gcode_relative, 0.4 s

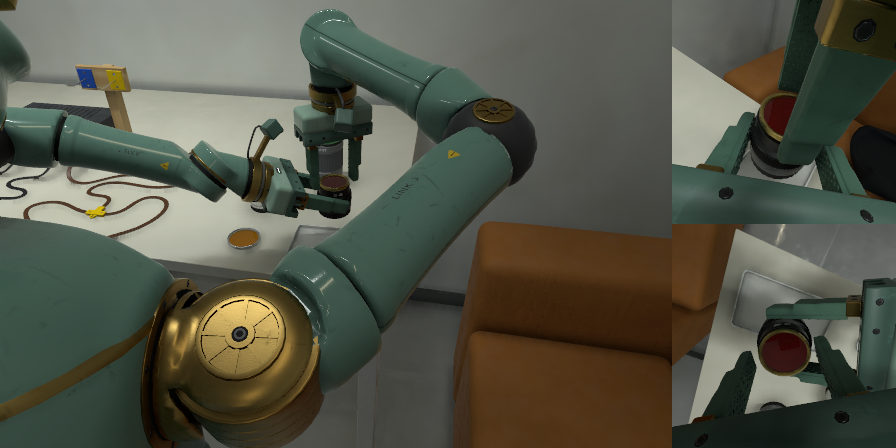R 591 -271 927, 0 0 -100, -45 89 0, 57. L 590 -270 890, 32 -87 -38, -94 -35 1, 56. Camera -94 -321 1319, 81 6 -58, 6 -100 -1

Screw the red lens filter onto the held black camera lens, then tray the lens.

T1 G91 G1 X0.9 Y0.1 Z-0.2 A0.0 B0.1 C45.8 S57.3
T2 G91 G1 X0.0 Y0.0 Z0.0 A0.0 B0.0 C0.0 S49.0
